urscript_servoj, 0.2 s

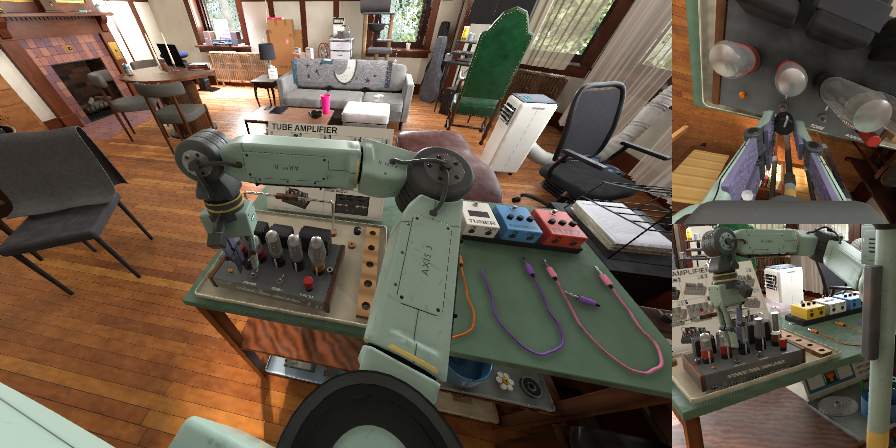R joints 9 107 -77 115 -63 95 -94, 463 319 124, -10 -4 -99, 39 -92 0, 22. Torso joints 602. Base. Camera 234 26 536, 69 23 -69, 32 -95 0
servoj([0.1592, 1.8614, -1.3489, 2.0108, -1.1076, 1.6502, -1.6330])
rq_move(208)
set_torso([0.602])
set_base([0.000, 0.000, 0.0000])

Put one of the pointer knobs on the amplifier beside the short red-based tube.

servoj([0.1594, 1.8353, -1.3896, 2.0382, -1.1519, 1.6187, -1.6250])
rq_move(236)
